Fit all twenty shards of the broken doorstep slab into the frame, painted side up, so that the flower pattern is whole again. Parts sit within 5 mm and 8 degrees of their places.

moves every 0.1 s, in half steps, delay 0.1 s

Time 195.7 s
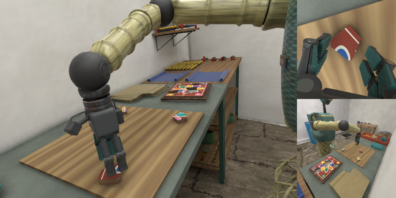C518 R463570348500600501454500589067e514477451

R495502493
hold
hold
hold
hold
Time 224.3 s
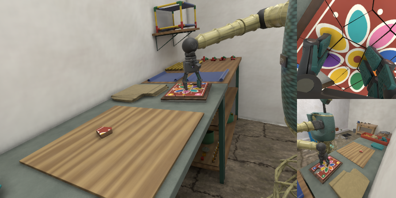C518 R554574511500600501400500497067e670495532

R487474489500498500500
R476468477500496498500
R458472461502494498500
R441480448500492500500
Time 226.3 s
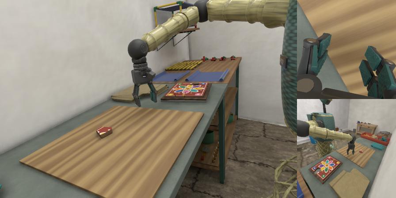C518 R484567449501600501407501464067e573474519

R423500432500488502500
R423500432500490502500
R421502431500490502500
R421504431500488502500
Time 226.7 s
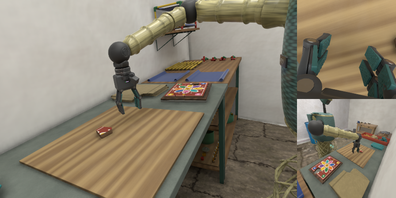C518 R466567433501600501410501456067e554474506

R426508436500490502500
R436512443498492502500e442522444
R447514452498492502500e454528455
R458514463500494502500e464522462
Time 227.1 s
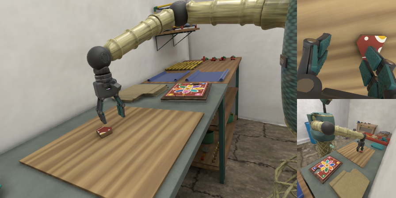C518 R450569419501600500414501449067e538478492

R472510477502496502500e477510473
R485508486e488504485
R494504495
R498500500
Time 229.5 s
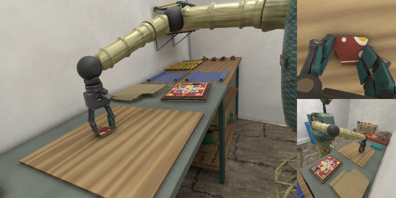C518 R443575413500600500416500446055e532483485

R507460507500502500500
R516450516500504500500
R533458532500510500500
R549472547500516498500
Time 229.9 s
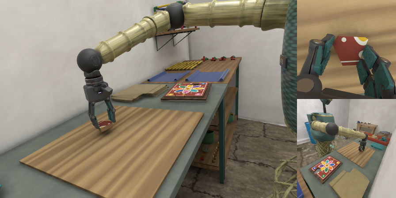C518 R444567414499600500415500447055e534478488

R562486561500520498500
R571496572500522500500
R577498574500524500500
R579498575500524498500
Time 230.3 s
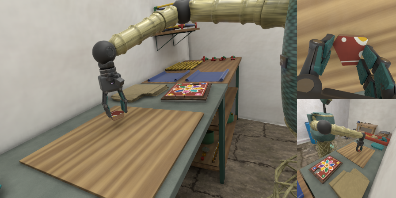C518 R457564427499600501408499460055e547474500

R577500574500524498500e582498563
R575500574500524498500e586502561
R576500576500524498500e587502555
R578500577500524500500
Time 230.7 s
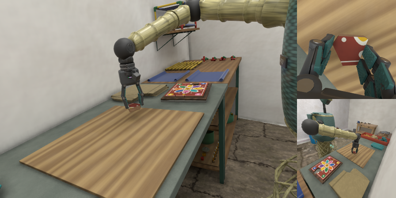C518 R474564444499600501402499478055e566472514

R577498574500524500500
R577498574500524498500
R577500574500524498500
R575498574500524500500e603512537
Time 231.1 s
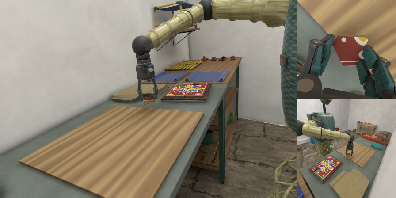C518 R492564461499600500400499496055e587473526

R577498574500524498500e603518533
R577498574500524498500
R575498574502524500500
R575498574502524500500
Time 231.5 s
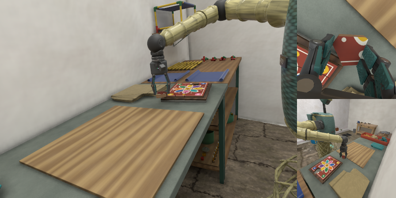C518 R511564480499600500402499517055e617477534

R577500574500524498500
R577498574500524498500
R577500574500524498500
R575498574502524500500
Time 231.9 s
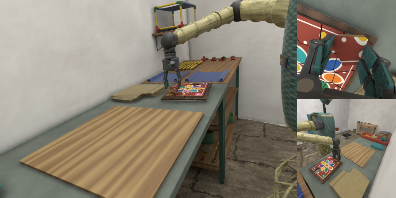C518 R526564494499600500406499533055e636481536

R575498574502524500500
R577498574500524498500
R575500574500524498500
R573502574502524500500
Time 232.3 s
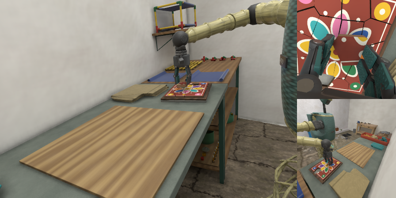C518 R545564513499600500415499552055e665491533

R571508570502522500500
R564512563500520498500
R551514554502516498500
R540514540502512498500
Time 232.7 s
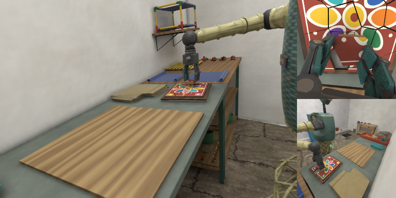C518 R560566528499600500424499565055e681500529

R528510525500510500500
R514506516500506500500
R505502507
hold
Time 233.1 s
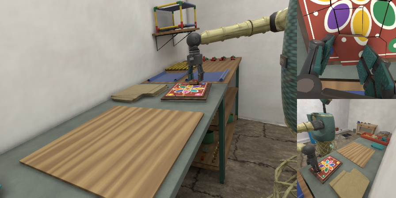C518 R565569533499600500428499570055e685502527

hold
hold
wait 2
R500502500
R500504500
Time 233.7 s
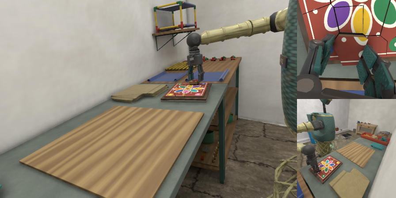C518 R565569533499600501428499570055e685502527

R500508500
R500508498
R498508498
R498508498
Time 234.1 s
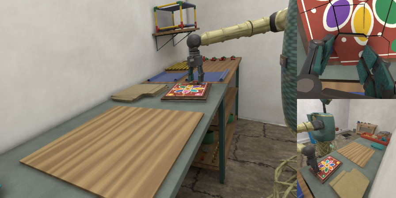C518 R565571534500600501428499570055e685502527

R500510498
R500508498
R500504498
R500502498
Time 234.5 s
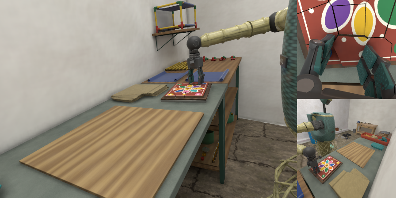C518 R565573534499600501428499570055e685502527

hold
hold
R498500500500500500510
R498500500500500500505
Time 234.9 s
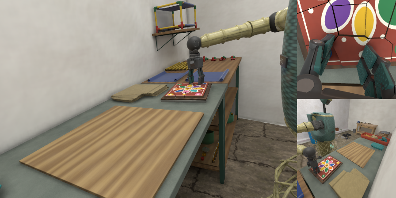C518 R565574534499600501428499570055e685502527

hold
R500498498
hold
hold
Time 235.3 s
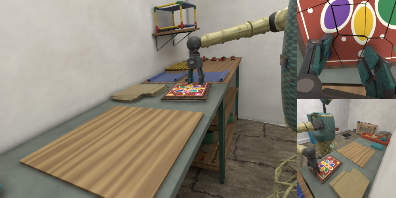C518 R565574534499600501428499570061e685502527

R500494498
R500488498500500500540
R503474492500500500540
R508458483500500500540
R520448464500500500531
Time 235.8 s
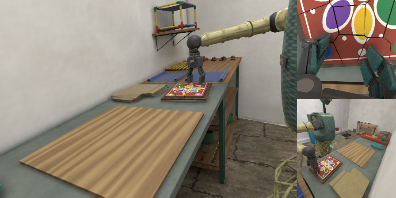C518 R566571533499600500428499570081e685502527

R530444445e534512485
R537442432e532510483
R540444422e536516482
R543444418
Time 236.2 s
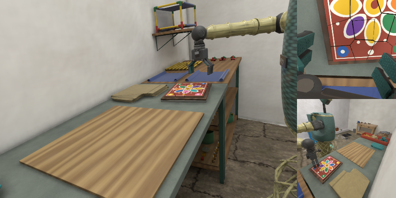C518 R573558520499600501428499570112e694506522

R543442418
R545444420
R542444422
R535448431
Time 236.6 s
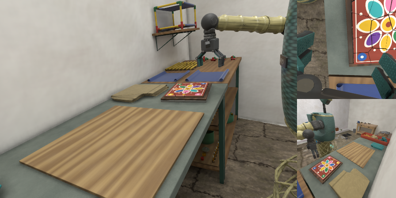C518 R581546505499600501428498570112e699510519

R528454445
R518470466
R508484483
R503492492
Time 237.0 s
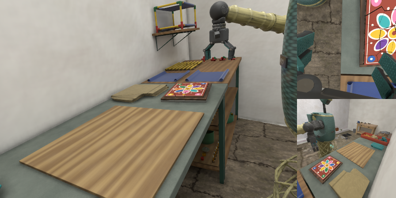C518 R588537493499600501428498570112e701512518

hold
R500500498
hold
hold
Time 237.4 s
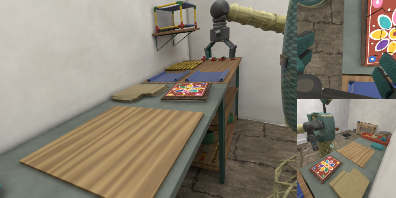C518 R588536492499600501428499570112e701512518

hold
hold
hold
hold
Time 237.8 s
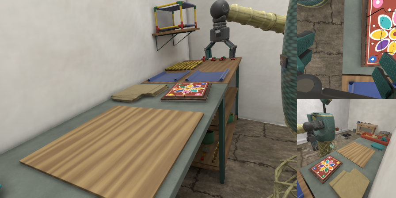C518 R588536492499600500428499570112e701512518

hold
hold
hold
hold
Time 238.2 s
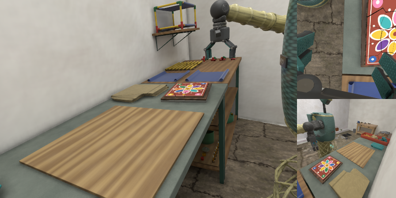C518 R588536492499600500428499570112e701512518

done
